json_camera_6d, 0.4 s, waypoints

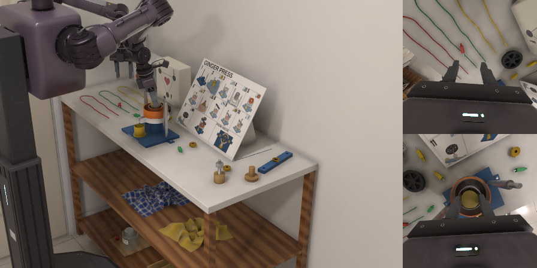R -188 -131 2319, 24 85 47, 22 42 -88, 40. L -345 -263 2563, 0 90 44, 98 8 -16, 48. Base. Camera 1040, 0 -90 -44
{"right": {"position": [-0.188, -0.131, 2.319], "rotation": [0.946, -0.313, 0.084, 0.218, 0.423, -0.879], "gripper": 0.040}, "left": {"position": [-0.345, -0.263, 2.563], "rotation": [0.175, -0.430, 0.886, 0.985, 0.077, -0.157], "gripper": 0.048}, "base": [0.000, 0.000, 0.000]}

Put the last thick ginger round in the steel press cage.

{"right": {"position": [-0.188, -0.128, 2.320], "rotation": [0.946, -0.312, 0.084, 0.218, 0.422, -0.880], "gripper": 0.047}, "left": {"position": [-0.345, -0.263, 2.563], "rotation": [0.175, -0.430, 0.886, 0.985, 0.077, -0.157], "gripper": 0.048}, "base": [0.000, 0.000, 0.000]}
